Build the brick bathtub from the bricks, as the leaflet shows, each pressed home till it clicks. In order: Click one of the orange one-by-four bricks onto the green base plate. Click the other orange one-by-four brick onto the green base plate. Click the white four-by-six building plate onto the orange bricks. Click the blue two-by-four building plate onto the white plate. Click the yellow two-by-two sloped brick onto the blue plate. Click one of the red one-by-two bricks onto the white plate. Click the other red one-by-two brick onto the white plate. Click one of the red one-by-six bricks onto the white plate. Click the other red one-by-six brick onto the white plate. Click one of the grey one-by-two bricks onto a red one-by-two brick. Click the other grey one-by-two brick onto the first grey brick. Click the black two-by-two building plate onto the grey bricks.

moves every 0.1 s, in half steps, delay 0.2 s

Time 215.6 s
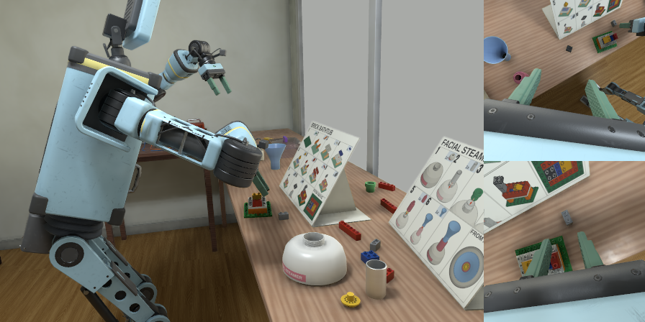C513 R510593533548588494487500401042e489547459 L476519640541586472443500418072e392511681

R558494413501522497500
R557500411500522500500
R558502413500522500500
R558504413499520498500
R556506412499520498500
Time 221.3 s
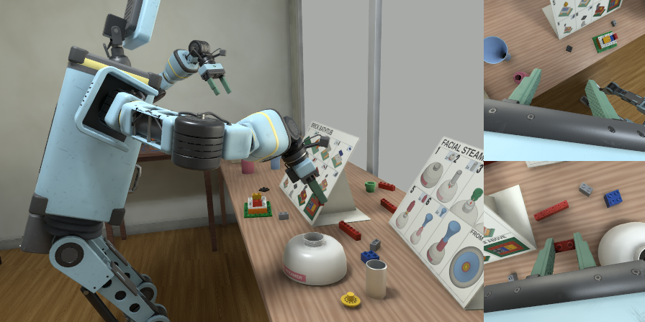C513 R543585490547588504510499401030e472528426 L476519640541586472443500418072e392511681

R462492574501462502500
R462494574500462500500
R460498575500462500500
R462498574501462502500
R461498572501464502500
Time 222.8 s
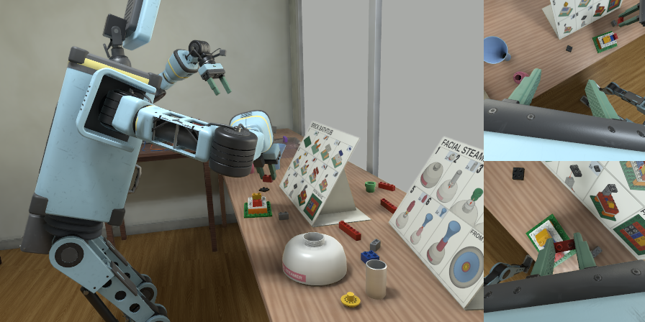C513 R510586550517588543593500463030e488539450 L476519640541587472443500418072e392511681

R473544543500468500500
R480542531500474500500
R488532520500482500500
R492526511500490500500
R496514505
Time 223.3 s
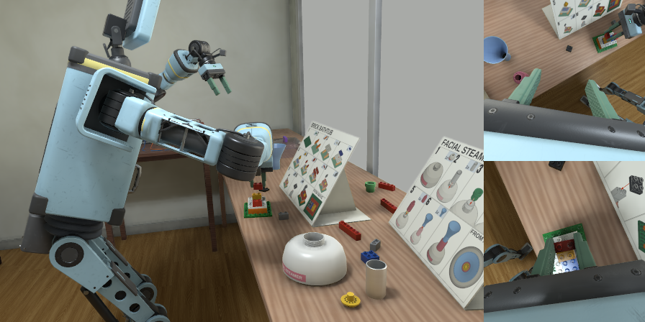C513 R502597563502589546600501494030e491545461 L476519640541587472443500418072e392511681

R498504501
hold
R500500500
hold
R500502504504500500500
R498504510509500500500
R499508507
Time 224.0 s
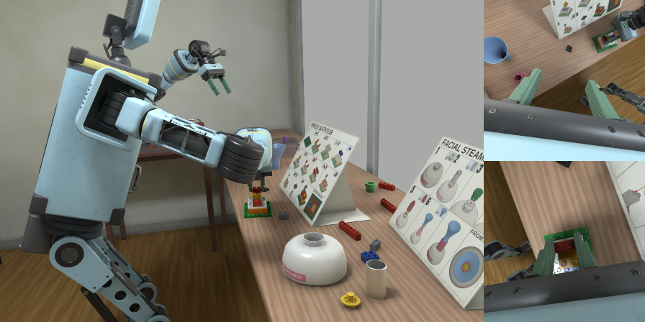C513 R501600565500589546600501498030e490547463 L476519640541586472443500418072e392511681

R500510500
R500512500502500499500
R500512500
R501508497
R501506497
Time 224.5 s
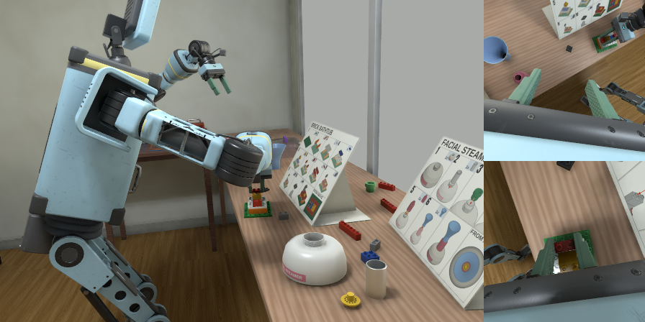C513 R501602566500586550600501498030e489548462 L476519640541586472443500418072e392511681

hold
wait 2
R498504501
R497508499
R499512498
R499516498
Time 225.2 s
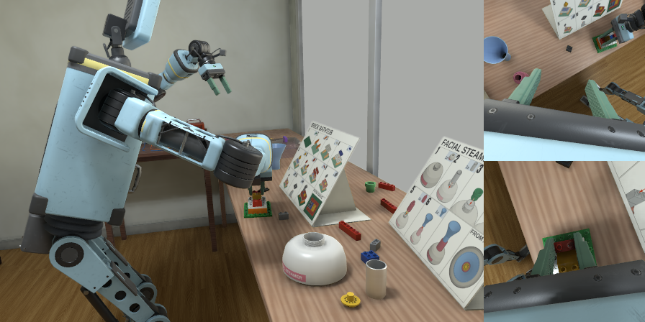C513 R501604566501586551600500498030e489549462 L476519640541586472443500418072e392511681

R499520498496500502500
R499524498
hold
hold
R499514498
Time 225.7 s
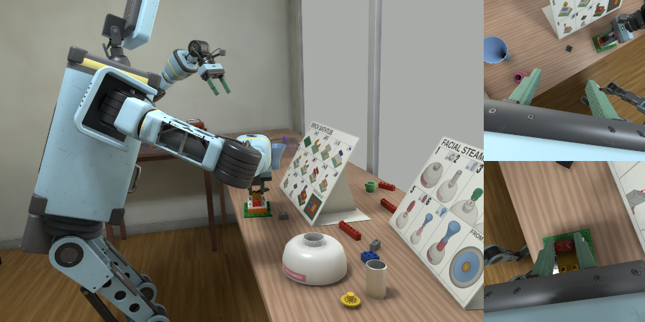C513 R501604566501586551600500498030e489549462 L476519640542586472443500418072e392511681

R500504500498500501500
R500500500
R500496500
hold
hold
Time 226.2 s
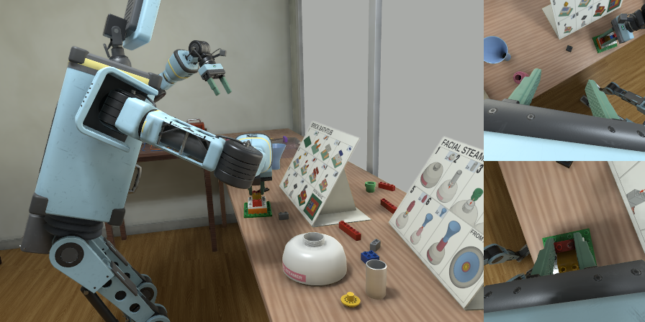C513 R501604566500587550600501498030e489549462 L476519640541587472443500418072e392511681

hold
R500504500
R498510501
R498512501
R499514498
R499518498
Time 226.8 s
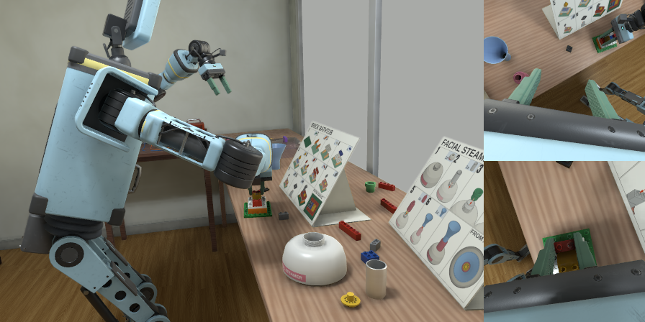C513 R501604566501586550600500498030e489549462 L476518640542586472443500418072e392511681

R499522498
R499524498
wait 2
R499530498496500500500
R499534498494500501500
R499540498
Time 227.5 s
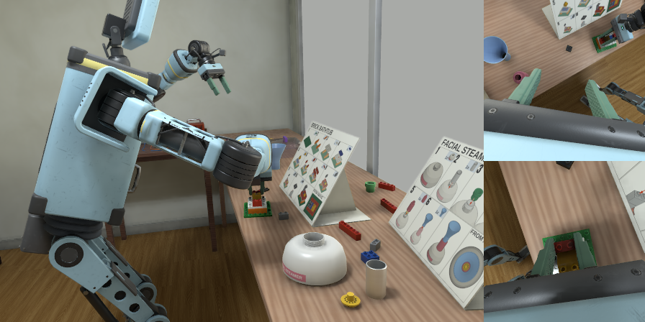C513 R501604566501586551600500498030e489550462 L476519640542586472443500418072e392511681

R499546498
hold
hold
R499526498496500502500
R500510500498500501500e503496501
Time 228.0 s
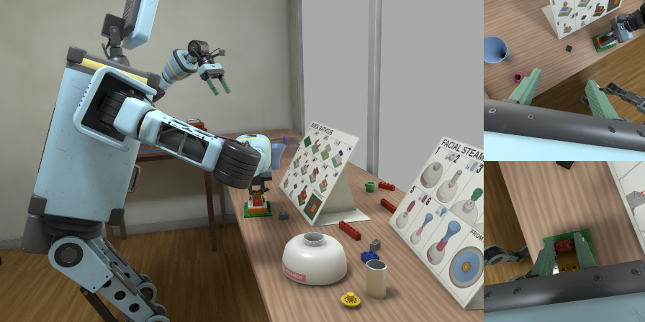C513 R501604567501586551600500498030e489550463 L475518640542586472443501418072e392511681

R500502500500500500500
R500496500
hold
hold
hold
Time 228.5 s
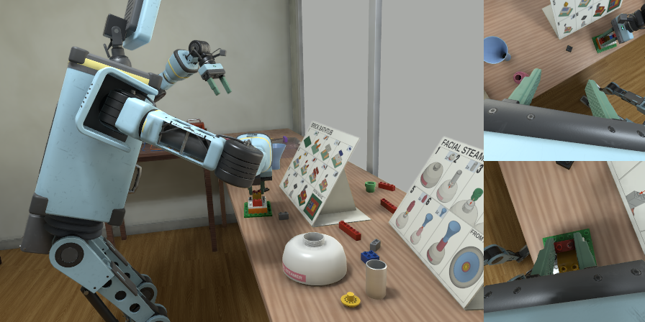C513 R501603566501586551600500498030e489549462 L476518640541586472443500418072e392511681

hold
R500504500
R500510500
R500516500498500501500
R500520500
R499528498
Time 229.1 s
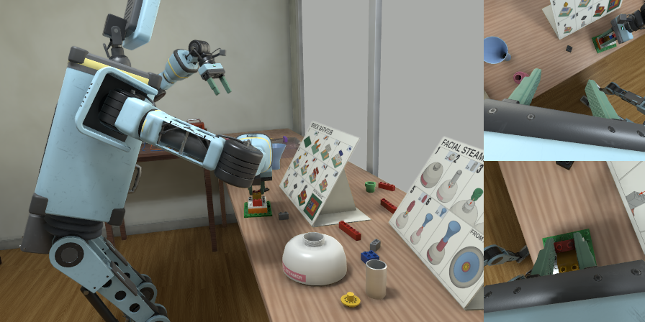C513 R501604567501586551600500498030e489549463 L476518640542586472443501418072e392511681

R499536498496500502500
R499542498
R498550496494500501500
hold
hold
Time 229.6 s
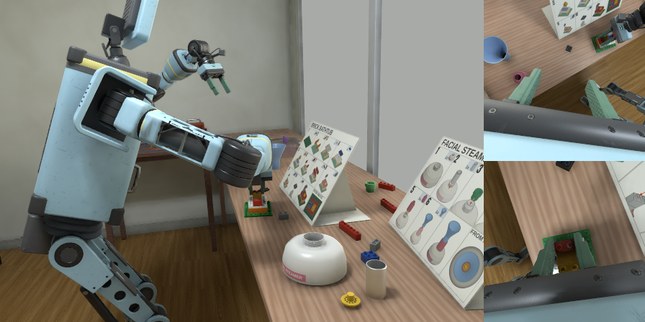C513 R501604567501586552600500498030e489549463 L475518640542586472443501418072e392511681

R499530498496500502500
R499512498498500501500
R500502500500500500500
R500498500
R500496500
hold
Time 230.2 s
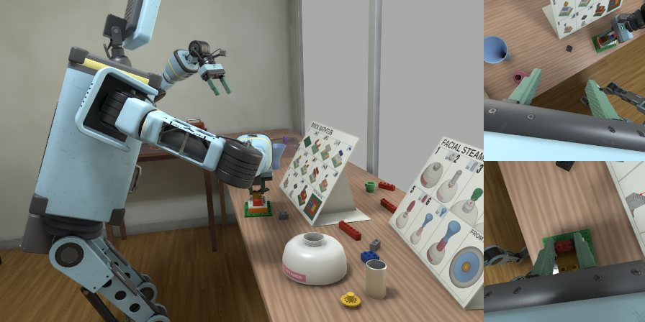C513 R501604567501586551600500498030e489549462 L476519640541587472443500418072e392511681

hold
hold
R500506500
R498512501498500501500
R498516501
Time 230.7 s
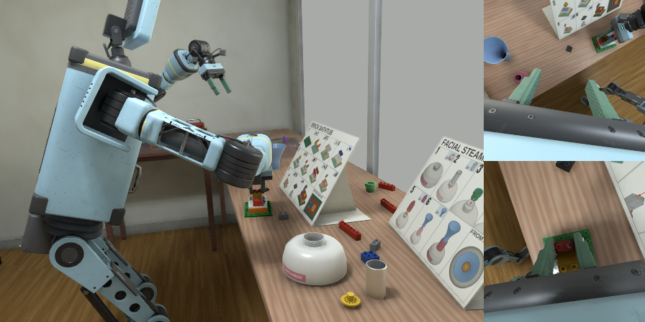C513 R501603567501586552600500498030e489549462 L476518640542586472443500418072e392511681

R499522498
R499530498496500502500
R499538498
R498544496
R498552496494500501500
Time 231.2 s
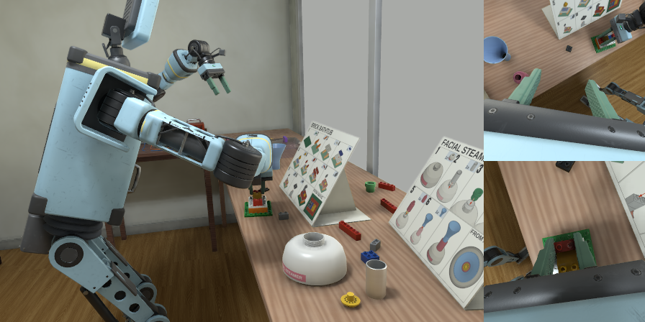C513 R501604568501586552600500499030e489550463 L475518640542586472443501418072e392511681

hold
hold
hold
hold
R498532496496500502500
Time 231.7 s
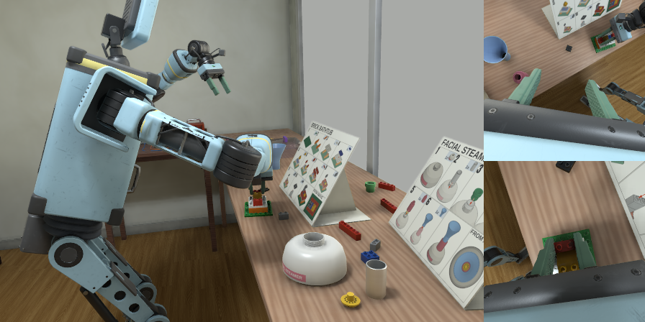C513 R501604568501586552600500499030e489550463 L475519640542586472443501418072e392511681

R499512498498500501500
R500504500
R500498500500500500500
hold
R498498501
hold
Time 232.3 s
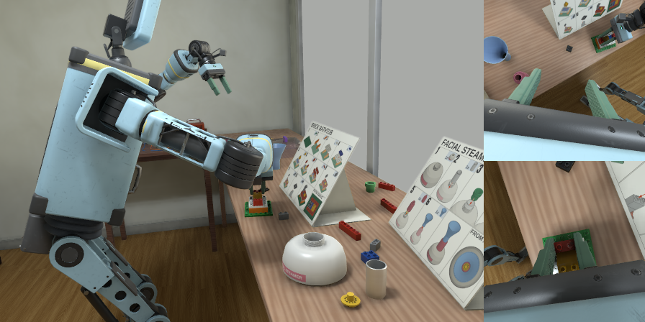C513 R501604568500586552600500499030e489550463 L476519640541586472443500418072e392511681

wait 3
R500502500
hold
hold
R500504500498502501500
R500504500496502502500
hold
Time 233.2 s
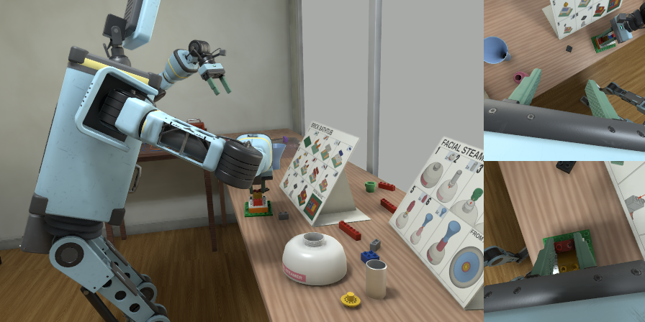C513 R501603568501586552600500499030e489550463 L476518640542586472443500418072e392511681

hold
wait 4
R499504498497500499500
R499510498
R500514500
R500518500
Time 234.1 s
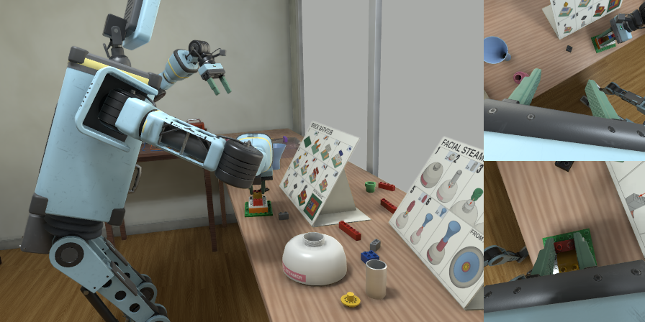C513 R501604568501587550600500498030e489550464 L476518640542586472443500418072e392511681

R500522500498500501500
R499528498e501504506
R499536498
R500542496496500500500
R500544496
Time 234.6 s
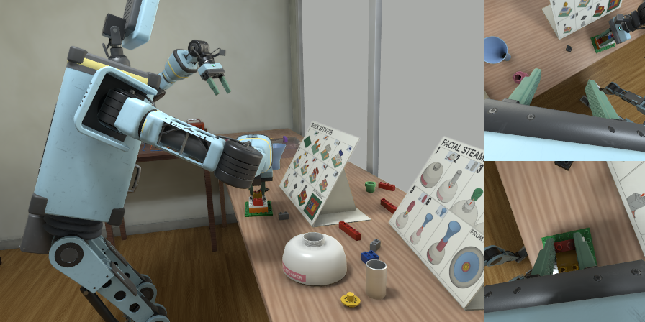C513 R501605568501587550600500498030e490549464 L475518640542586472443501418072e392511681

hold
hold
R499528498494500501500
R499514498
R500504500
R500498500
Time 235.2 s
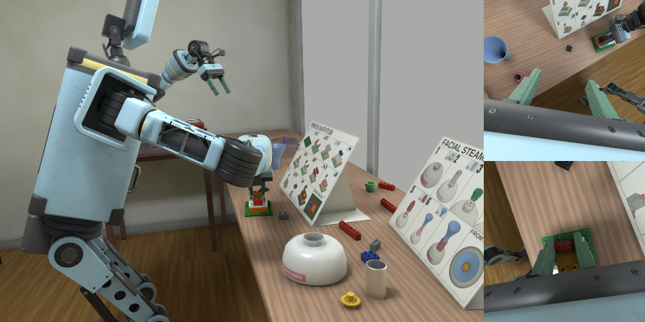C513 R501605568501587549600500498030e490549465 L475519640542586472443500418072e392511681

R500496500498500501500
hold
hold
hold
R500508500
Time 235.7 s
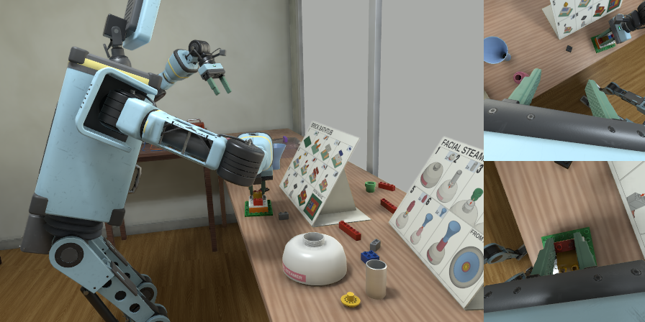C513 R501604568500588547600501498030e490549466 L476518640542586472443500418072e392511681

R498514501
R498512501
hold
hold
R499506498
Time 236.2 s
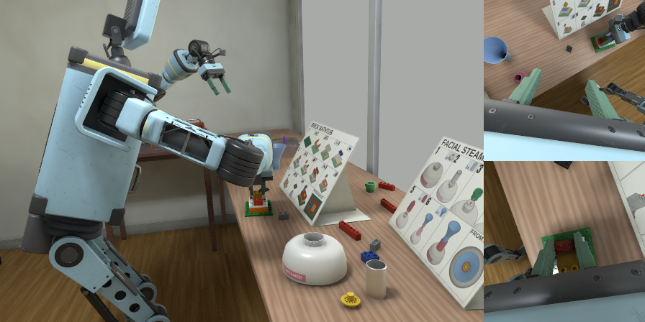C513 R501605568501588548600500498030e490549466 L476518640542586472443500418072e392511681

R500502500498500501510
R500500500498500501509
R498500501500500500500
hold
R500498500
R500482500
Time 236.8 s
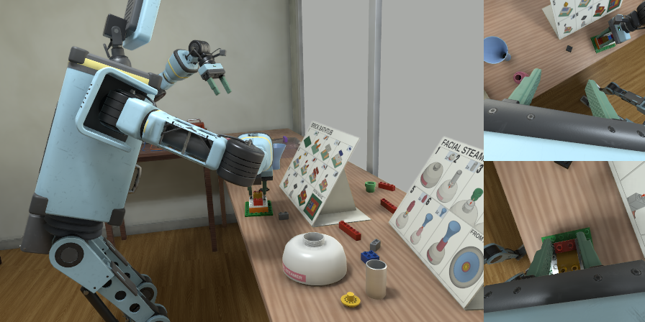C513 R501605568501588547600500498039e490549466 L476518640541586472443500418072e392511681

R500466500
R501458493
R501452481502500499500
R498448458
R497448438503500501492
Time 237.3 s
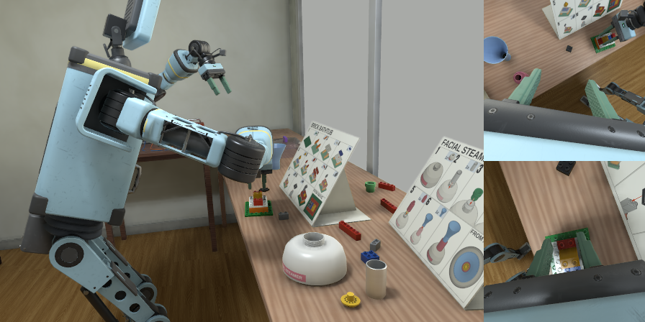C513 R501596566501588548600500498039e491546463 L476518640541586472443500418072e392511681

R496454423
R496460414502500499500e470458416
R496464410e462454414
R497468409
R497470409498500501500
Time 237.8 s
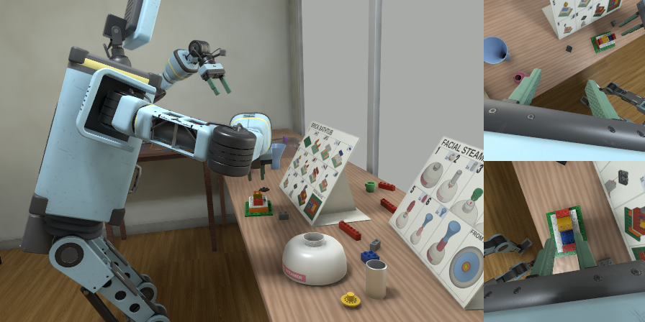C513 R501585548502587549600499498031e486538447 L476519640541586472443500418072e392511681

R498474411
R498478420496500502500
R500480435
R501486450
R500492466
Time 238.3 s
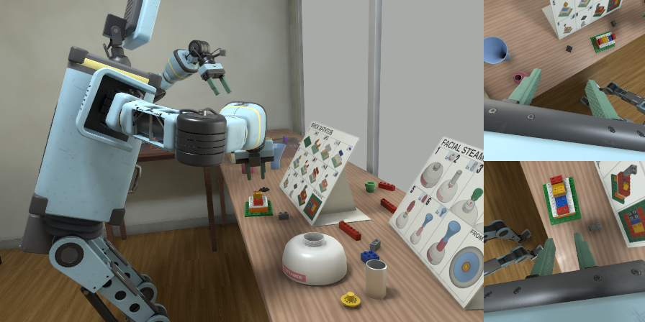C513 R500577524501588548600500498031e473526427 L476518640542586472443500418072e392511681

R500496482498498501500
hold
hold
hold
R500500500
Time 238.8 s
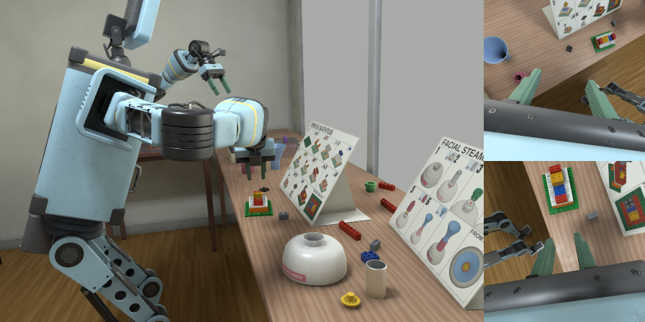C513 R500575518500588547600500499031e467523422 L476519640541586472443500418072e392511681

B503497500
B508493500
B513488500
B519483500
B524478501
B528474501
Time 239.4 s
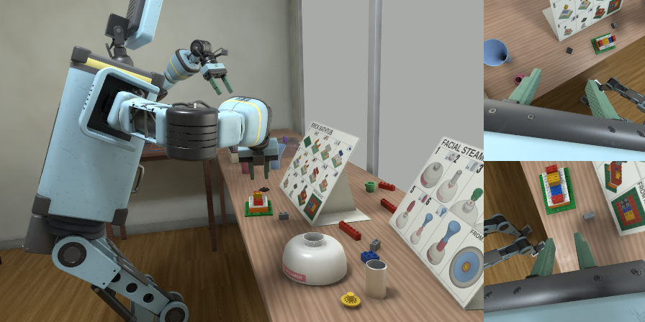C513 R504575517501588547600500499031e471523421 L479518639542586472443501418072e396511680

B531471501
B534468500
B537465500
B539464501
B540464501
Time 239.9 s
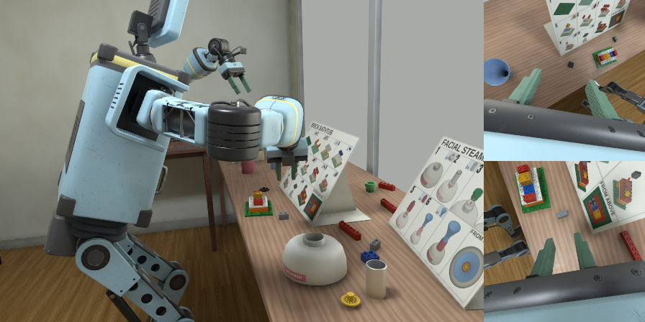C513 R524575511500588547600500499031e492523414 L500518633542586472443500418072e416511673

B539464501
B538465501
B537466501
B535468500
B531471500
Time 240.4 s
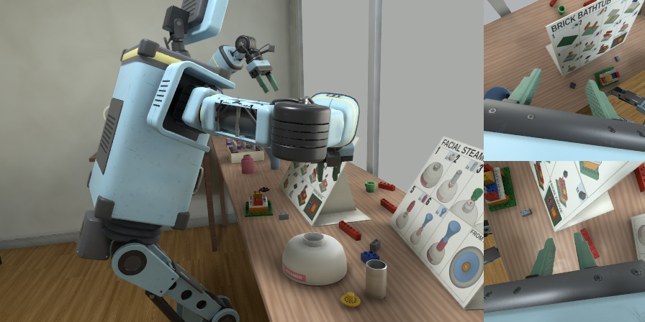C513 R553575502500588547600500499031e520523406 L528519624542586472444500417072e443511665

B528474500
B523478501
B519483501
B514488500
B508493500
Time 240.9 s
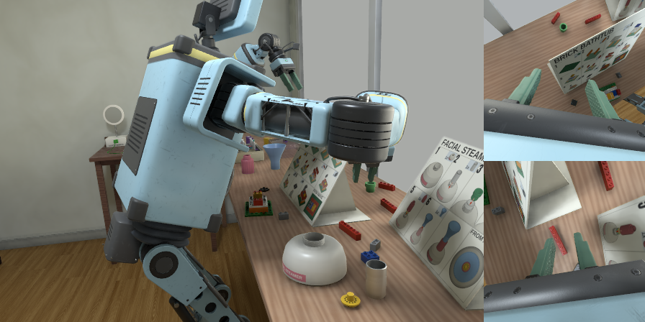C513 R575575495500588547600500499031e542523399 L550519617542587472444500417072e465511658

hold
hold
hold
hold
hold
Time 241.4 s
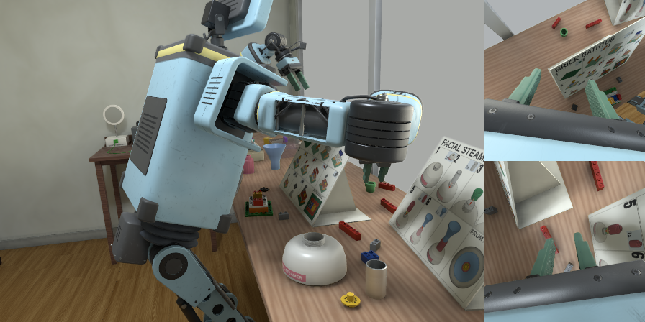C513 R579575494500588547600500500031e547523398 L554519616542587472444500417072e470511656

hold
hold
R501502502
R510510515497500499500
R521520532494498497500
